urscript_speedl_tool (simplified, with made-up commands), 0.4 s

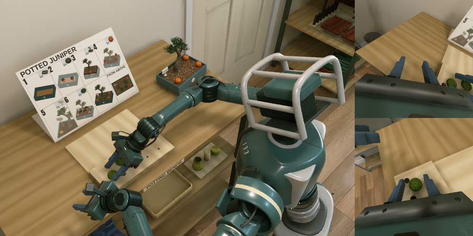R -232 1085 737, -63 68 -37, -51 -1 86, 50. L -302 1031 595, -78 53 33, 39 0 92, 45. Base. Camera 1957, 0 74 67, 100 0 0

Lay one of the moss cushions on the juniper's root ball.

right: speedl(in_tool([-0.014, -0.001, 0.013, 0.00, 0.00, 0.00]), a=5)
right: rq_move(140)
left: speedl(in_tool([0.000, 0.000, 0.000, 0.00, 0.00, 0.00]), a=5)
left: rq_move(150)
set_base([0.000, 0.000, 0.000])
